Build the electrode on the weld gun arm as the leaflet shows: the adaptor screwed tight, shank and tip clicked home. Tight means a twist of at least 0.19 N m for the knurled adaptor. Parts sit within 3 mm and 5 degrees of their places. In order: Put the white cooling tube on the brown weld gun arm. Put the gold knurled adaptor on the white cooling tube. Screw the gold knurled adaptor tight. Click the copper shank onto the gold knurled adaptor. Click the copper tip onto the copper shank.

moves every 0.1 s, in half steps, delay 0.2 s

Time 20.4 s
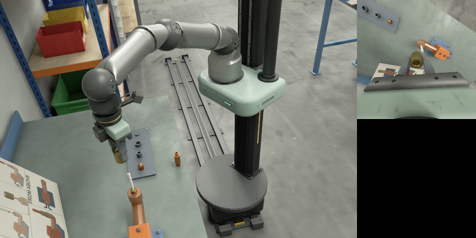C539 R447657408500600500569500428033e482610491

R506530492499492502500
R501526498
R500518500
R500510500
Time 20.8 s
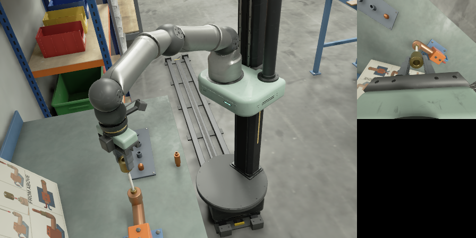C539 R449663406499600500575501433033e482612490

hold
hold
hold
R502514501
R502534501500498497500
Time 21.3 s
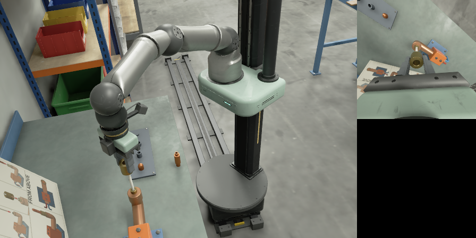C539 R449664406499600500574501433033e481612490

R502552501
R500562500500500500500
R500564500
R500556500
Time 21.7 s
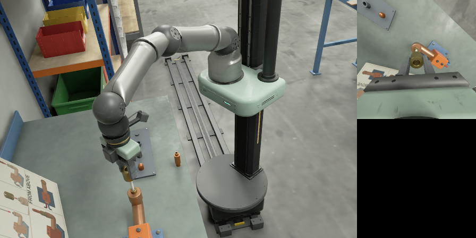C539 R449675406500600500575500434033e479613491

R500540500
R500524500
R500516500
R499514502500508500500
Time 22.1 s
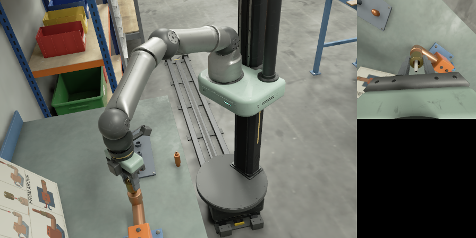C539 R449685406500600500575500434033e477616491

R500508500500546500500
R500502500500586500500
R500502500500604500500
R500502500500606500500
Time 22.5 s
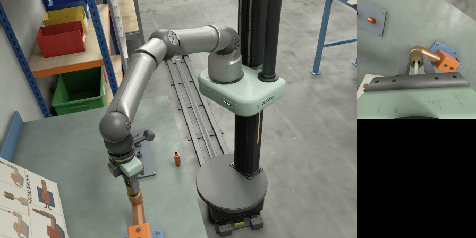C539 R449686406500600500548500412033e478616491

R498502499500606500500
R498502499500608500500
R498502499500608500500
R498502499500606500500
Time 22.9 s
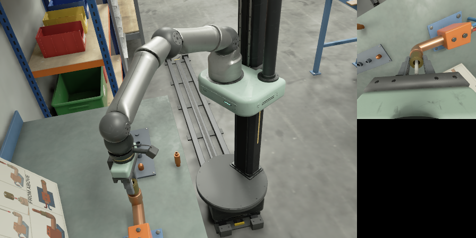C539 R449686406500600500469500405033e481614489

R498502499500606500500
R498502499500608500500e507500495
R498502499500606500500
R498502499500606500500
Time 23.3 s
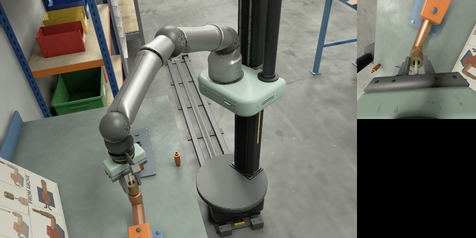C539 R449686406500600500409500458033e483613488

R498502499500608500500
R498502499500608500500
R500502500500606500500
R499502502500606500500
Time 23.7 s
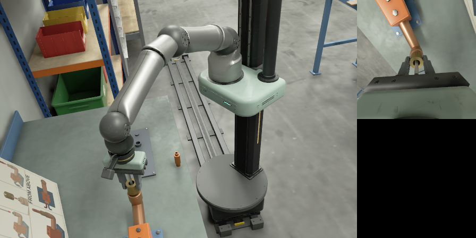C539 R449686406500600500412500547033e486612487

R499502502500608500500
R499502502501606498500
R500502500501606498500
R500502500500608500500
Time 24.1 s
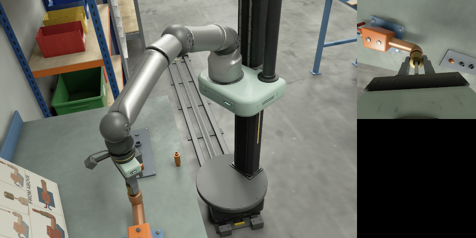C539 R449686406500600500473500596033e489611485

R500502500500608500500
R499502502500606500500
R499502502500606500500
R500502500500608500500
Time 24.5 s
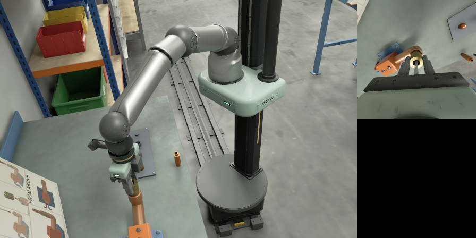C539 R449686406500600500543500590033e493611484

R500502500500608500500
R500502500500606500500
R500502500500608500500
R500502500500600500500
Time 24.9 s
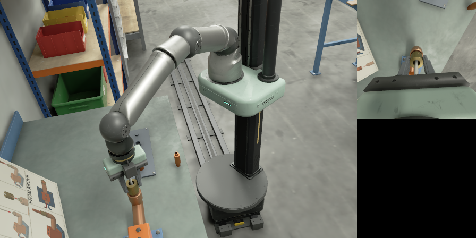C539 R449687406500600499595500530033e496611482

R500502500500562500500
hold
hold
hold
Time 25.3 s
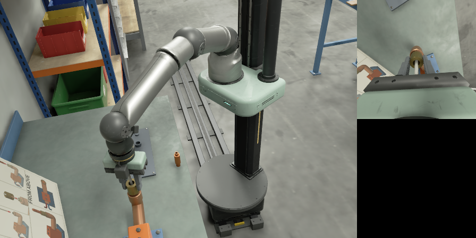C539 R449687406500600500598500482033e498612481

R500502500500500500511
hold
hold
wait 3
R500500500500474500500
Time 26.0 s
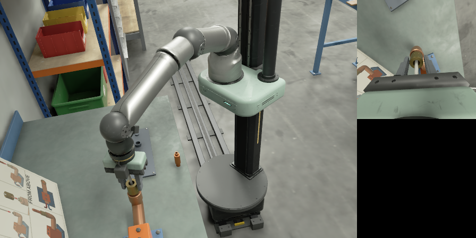C539 R449687406500600500598500482044e498612481

R500498500500430500500
R498498499500402500500
R498498499500392500500
R500500500500390500500
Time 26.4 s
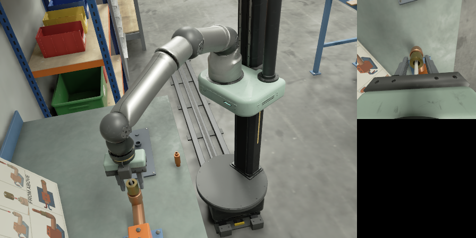C539 R449687406500600500596500527044e496612482

R500498500500390500500
R500498500500392500500
R500500500501392498500
R500500500501392498500
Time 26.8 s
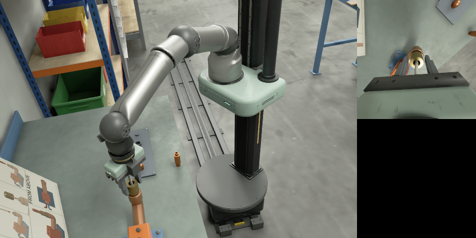C539 R449686406500600500545500590044e493611483

R500500500500390500500e480498512
R500500500500390500500
R500500500500392500500
R500502500500392500500
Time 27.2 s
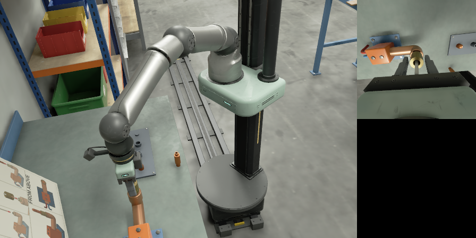C539 R449686406500600500463500593044e489612485

R500500500500390500500
R499500502500392500500
R500500500500392500500
R500500500500390500500
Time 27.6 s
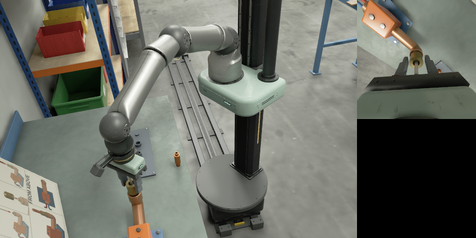C539 R449686406500600500403500526044e486612487

R500502500500392500500
R500500500500392500500
R500500500500390500500
R501500498500390500500
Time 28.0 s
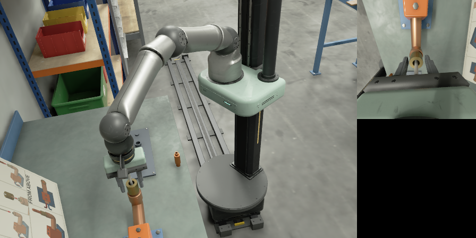C539 R448687406500600500411500455044e483613488

R500500500500392500500
R500500500500392500500
R502500501500390500500
R500500500500390500500
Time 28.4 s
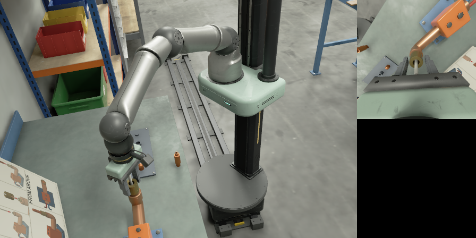C539 R449686406500600500474500403044e480614490

R500500500500392500500
R500500500500392500500
R500500500500392500500
R500500500500416500500
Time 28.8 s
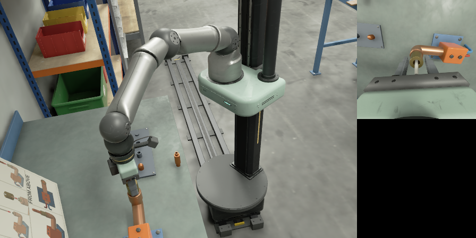C539 R449686406500600500563500422044e478615491

R500502500500460500500
R500500500500490500500
hold
hold
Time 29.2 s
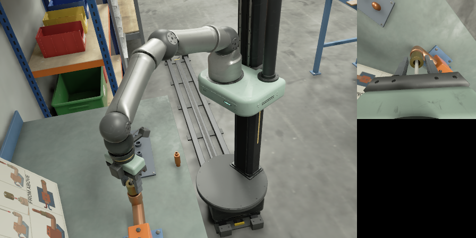C539 R449687406500600500582500443044e477616491

R500500500500500500460
R500500500500500500460
R500500500500500500467
hold
